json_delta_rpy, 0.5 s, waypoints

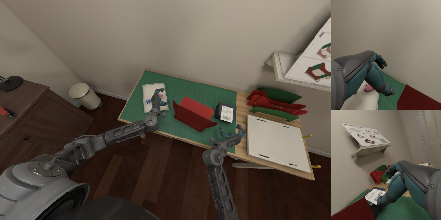R 557 -210 160, 88 17 -45, 34 -88 33, 72, tips 15 4 124, 23 90 126, 6 90 125, -10 40 66. L 579 212 161, 85 -28 -44, -44 -83 -34, 72, tips 15 -3 124, 23 -90 126, 7 -90 125, -10 -40 66. Base. Camera 216 29 771, 40 20 -90, 46 -89 0

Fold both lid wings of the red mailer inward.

{"right": {"position": {"x": 13.1, "y": 13.7, "z": 0.1}, "rotation": {"roll": 0.1, "pitch": 0.1, "yaw": 0.0}, "grip": 0.74, "thumb": {"thumb_x": -0.1, "thumb_y": 0.0, "thumb_z": 0.0}, "index": {"index_x": -0.1, "index_y": -0.3, "index_z": -0.1}, "middle": {"middle_x": 0.0, "middle_y": 0.1, "middle_z": 0.0}, "ring": {"ring_x": 0.0, "ring_y": 0.7, "ring_z": 0.3}}, "left": {"position": {"x": 13.7, "y": -13.3, "z": 0.0}, "rotation": {"roll": 0.0, "pitch": 0.1, "yaw": 0.0}, "thumb": {"thumb_x": 0.0, "thumb_y": 0.1, "thumb_z": 0.0}, "index": {"index_x": 0.1, "index_y": 0.7, "index_z": -0.1}, "middle": {"middle_x": 0.0, "middle_y": 0.3, "middle_z": 0.0}, "ring": {"ring_x": 0.5, "ring_y": 0.0, "ring_z": -0.2}}, "base": {"forward": 0.1, "left": 0.0, "turn_left": 0.0}}
